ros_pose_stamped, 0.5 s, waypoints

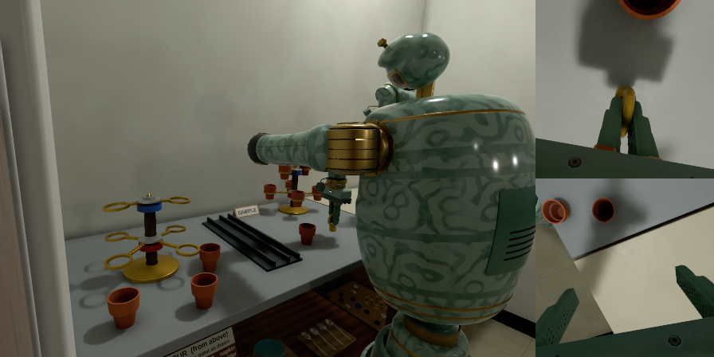R 454 -299 317, 1 0 -100, 100 0 1, 110. L 384 -8 67, 0 -2 -100, 100 -7 0, 9. Base. Camera -361 701 408, 85 -49 -20, -49 -87 4
right_pose: {position: {x: 0.4536, y: -0.2985, z: 0.3166}, orientation: {x: 0.706, y: 0.708, z: 0.003, w: 0.003}}
right_gripper: {position: 0.1100}
left_pose: {position: {x: 0.3841, y: -0.0077, z: 0.0666}, orientation: {x: 0.731, y: 0.683, z: -0.006, w: 0.007}}
left_gripper: {position: 0.0086}
base: {forward: 0.0000, left: 0.0000, turn_left: 0.000}

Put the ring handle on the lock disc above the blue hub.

right_pose: {position: {x: 0.4535, y: -0.2984, z: 0.3167}, orientation: {x: 0.706, y: 0.708, z: 0.003, w: 0.003}}
left_pose: {position: {x: 0.3872, y: 0.0677, z: 0.1883}, orientation: {x: 0.492, y: 0.871, z: -0.005, w: 0.004}}
left_gripper: {position: 0.0000}
